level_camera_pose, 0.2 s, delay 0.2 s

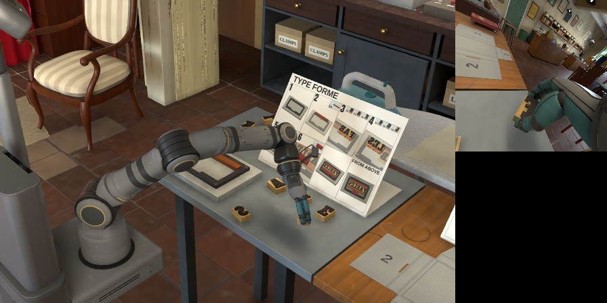R 203 960 1205, 27 96 -11, -2 -11 -99, 45, tips 13 10 104, 18 67 105, 4 67 106. Base. Camera 1044, 0 53 84, 100 0 0
R551740551527596489498489401045t500500500i500500500m500500500 B500500500

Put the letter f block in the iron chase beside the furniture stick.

R547738569514599499549492413030t500515498i500492499m500493499
